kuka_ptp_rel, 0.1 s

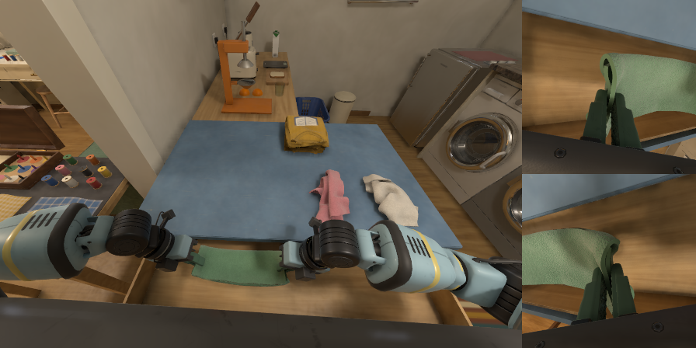R joints 69 39 -77 127 55 -71 82, 324 -50 793, 0 43 -90, -1 -90 -43, 8. L joints 87 66 -97 130 71 -49 64, 327 189 793, 0 -44 -90, 0 -90 44, 7. Torso joints 426. Base. Head 3 48. Camera 182 4 1333, 67 3 -74, 5 -100 0

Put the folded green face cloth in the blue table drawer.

R: PTP_REL {A1 -0.96, A2 -0.03, A3 -0.45, A4 -1.21, A5 -0.89, A6 1.15, A7 -0.87}
R: GRIP(4.7)
L: PTP_REL {A1 -1.09, A2 -0.70, A3 -0.34, A4 -1.24, A5 -0.96, A6 0.93, A7 -0.22}
L: GRIP(6.8)
